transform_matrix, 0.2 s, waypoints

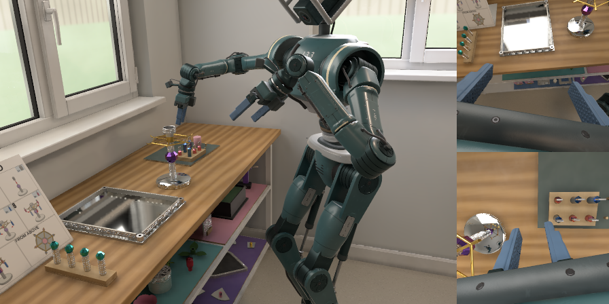R 461 -401 206, 23 -13 -96, -51 -86 0, 34. L 388 194 356, 59 -44 -68, -76 -60 -27, 110. Base. Camera 792 1293 660, -29 -90 -33, -95 31 -3
right matrix: 0.828 -0.512 0.231 0.461 -0.494 -0.859 -0.134 -0.401 0.267 -0.003 -0.964 0.206; gripper: 0.034
left matrix: 0.289 -0.756 0.588 0.388 -0.674 -0.597 -0.435 0.194 0.679 -0.270 -0.682 0.356; gripper: 0.110
base: 0.000 0.000 0.000

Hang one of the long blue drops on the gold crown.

right matrix: 0.775 -0.606 0.177 0.441 -0.593 -0.795 -0.126 -0.429 0.217 -0.007 -0.976 0.165
left matrix: 0.290 -0.755 0.588 0.388 -0.675 -0.597 -0.434 0.194 0.679 -0.271 -0.682 0.356
